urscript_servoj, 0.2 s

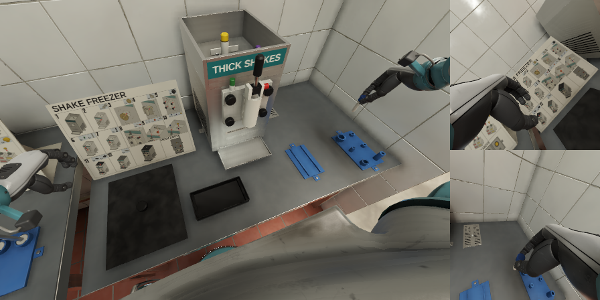R joints 143 119 -118 117 60 -73 56, 383 -568 1019, 26 22 -94, 65 -76 1, 5, tips 15 32 124, 16 59 125, 7 45 62. L joints 32 80 -40 140 25 -53 64, 450 278 969, 31 -5 -95, -94 16 -31, 36, tips 16 -21 124, 24 -72 125, 6 -72 125. Torso joints 299. Base. Camera 139 -25 1343, 53 -20 -82, -35 -94 0
servoj([2.4981, 2.0726, -2.0511, 2.0426, 1.0395, -1.2802, 0.9838]) # right
rq_move(242) # right
set_thumb([0.015, 0.032, 0.124]) # right
set_index([0.016, 0.059, 0.125]) # right
set_middle([0.007, 0.045, 0.062]) # right
servoj([0.5598, 1.3992, -0.7006, 2.4472, 0.4382, -0.9329, 1.1101]) # left
rq_move(161) # left
set_thumb([0.016, -0.021, 0.124]) # left
set_index([0.024, -0.072, 0.125]) # left
set_middle([0.006, -0.072, 0.125]) # left
set_torso([0.299])
set_base([0.000, 0.000, 0.0000])

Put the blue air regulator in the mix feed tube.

servoj([2.5328, 1.9683, -2.0461, 2.0780, 1.1170, -1.3299, 1.0241]) # right
rq_move(255) # right
set_thumb([0.017, 0.047, 0.119]) # right
set_index([0.018, 0.043, 0.120]) # right
servoj([0.5597, 1.3981, -0.7013, 2.4455, 0.4389, -0.9318, 1.1091]) # left
rq_move(160) # left
